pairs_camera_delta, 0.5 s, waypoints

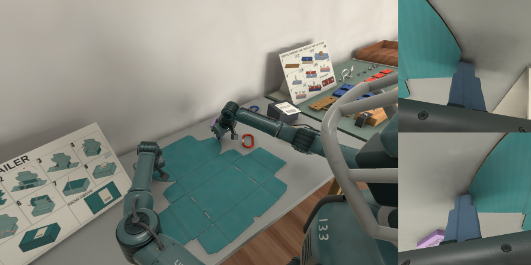R 103 25 1002, -12 55 83, -81 43 -40, 0. L -205 179 841, -17 57 80, -81 38 -45, 0. Base. Camera 633, -10 -80 -59

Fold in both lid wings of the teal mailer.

R: position x=-5 y=-9 z=-8 rotation rx=+0.0 ry=-0.4 rz=-0.3 | L: position x=+3 y=-12 z=-6 | base forward=+0 left=+0 turn_left=+0.0
